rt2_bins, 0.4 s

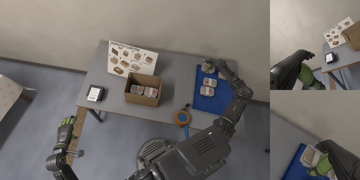R 487 -697 893, 0 0 -100, 64 -77 0, 69, tips 16 6 124, 21 90 125, 4 90 125, -13 91 122, -28 86 109. L 467 441 1123, 37 -18 -91, -83 38 -41, 96, tips 15 13 123, 21 -105 124, 4 -106 125, -13 -107 122, -28 -104 102. Base. Camera 148 219 1977, 38 -21 -90, -49 -87 0

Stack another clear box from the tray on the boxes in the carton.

0 134 186 167 128 127 131 111 128 128 128 128 128 128 128 128 128 128 128 128 128 128 128 128 128 128 128 128 128 0 128 128 128 128 128 128 128 128 128 128 128 128 128 128 128 128 128 128
